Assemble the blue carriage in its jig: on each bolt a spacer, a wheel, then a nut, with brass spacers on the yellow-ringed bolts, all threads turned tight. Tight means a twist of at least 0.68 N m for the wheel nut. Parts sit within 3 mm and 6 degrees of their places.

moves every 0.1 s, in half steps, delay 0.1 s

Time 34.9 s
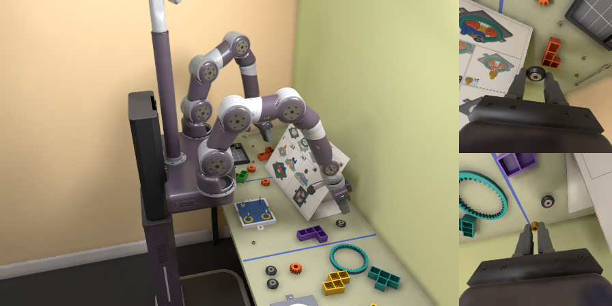C532 R605734522539592506485500599015e544623513 L546726639534592519454499589038e507607619

L522500388498536499500
L522500388498536499500
L522498388498538499500
L522498388498538499500
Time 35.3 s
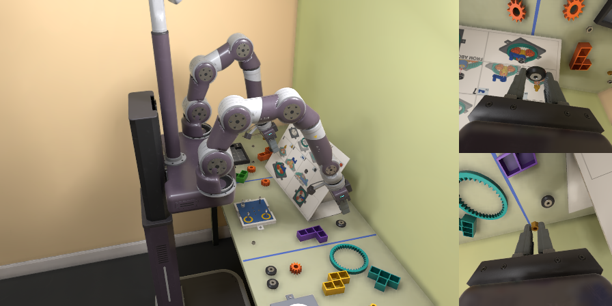C532 R605734522539592506485500599015e544623513 L551726615538592509479499598038e510606606

L521500390498538499500
L521500390498538499500
L521498390498538499500
L519498389498536499500
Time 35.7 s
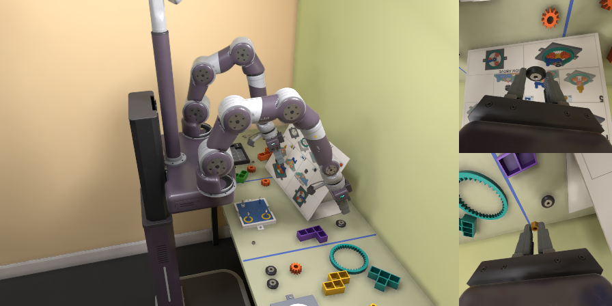C532 R605734522539592506485500599015e544623513 L556726592539592498507499600038e512607594

L519500389498534499500
L520502394498532499500
L517512407498526499500
L512520423498520499500
